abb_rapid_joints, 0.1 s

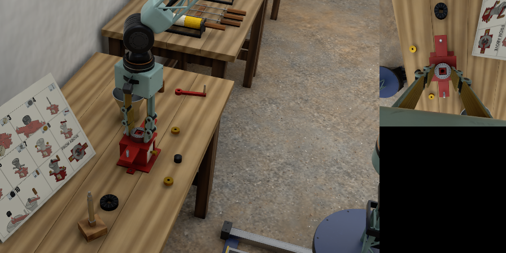R joints -22 59 79 0 43 123, 896 341 114, 0 0 -100, 98 -20 0, 52. Torso joints 222. Camera 446 1470 1078, 20 -77 -61, -95 -29 6
MoveAbsJ [-21.5,58.8,78.5,-0.1,42.7,122.9], vmax, fine, tool0;
g_MoveTo 52.3;
Set_torso [221.8];

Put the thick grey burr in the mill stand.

g_MoveTo 65.6;
